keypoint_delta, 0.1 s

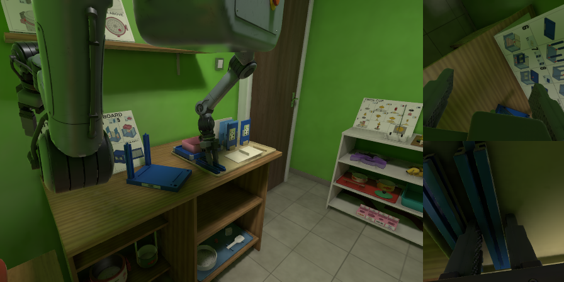R 17 478 1022, 19 96 -21, 74 0 68, 30. L -506 167 632, -37 86 34, -1 -37 93, 94. Base. Camera 500, 1 33 94, 100 -2 0

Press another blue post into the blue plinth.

R500500500522500521478500480 B500500500
